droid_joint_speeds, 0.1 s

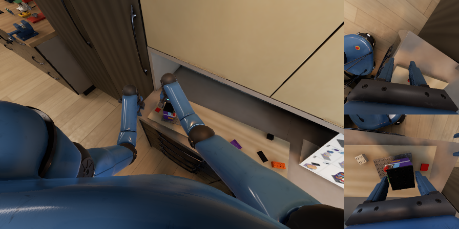R joints -37 44 53 0 -97 40, 556 143 889, 0 0 -100, 6 100 0, 73. L joints 16 13 91 2 -100 -106, 517 332 824, 8 -2 -100, 100 0 8, 41. Torso joints 685. Base. Camera 95 16 1595, 50 12 -86, 23 -97 0

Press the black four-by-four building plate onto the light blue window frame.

[-0.01, -0.01, 0.12, 0.00, -0.11, 0.00, 0.23, 0.00, -0.01, 0.02, 0.00, 0.00, 0.00, 0.56, 0.001, 0.000, 0.000, 0.00]
